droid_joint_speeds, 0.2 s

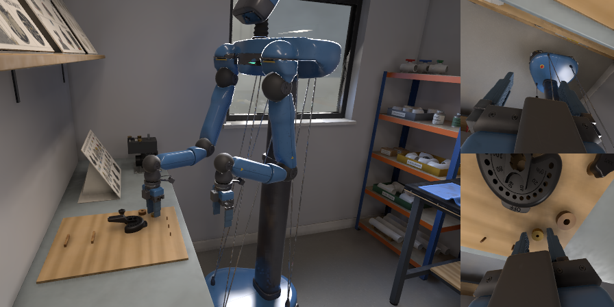R joints -24 19 77 0 -96 3, 508 -20 892, 0 0 -100, 37 -93 0, 39. L joints 5 -20 131 0 -111 -5, 300 234 954, 0 0 -100, 0 -100 0, 94. Torso joints 789. Base. Camera 758 1171 1541, -44 -85 -30, -89 45 4

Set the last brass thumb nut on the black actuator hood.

[0.00, 0.01, -0.14, 0.00, 0.14, 0.00, 0.59, 0.01, 0.00, 0.00, 0.00, 0.00, -0.01, 0.00, 0.000, 0.000, 0.000, 0.00]
